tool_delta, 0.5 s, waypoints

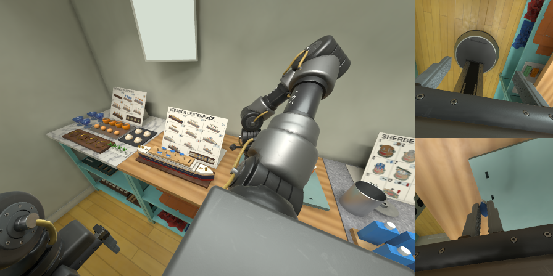R 208 519 440, 16 98 -6, 35 0 94, 13. L -228 363 51, 0 100 0, 45 0 89, 110. Base. Head -63 35. Camera 632, 0 58 81, 100 0 0

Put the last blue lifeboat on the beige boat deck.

R694483431501500504494 L500500500500500500500 B500500500
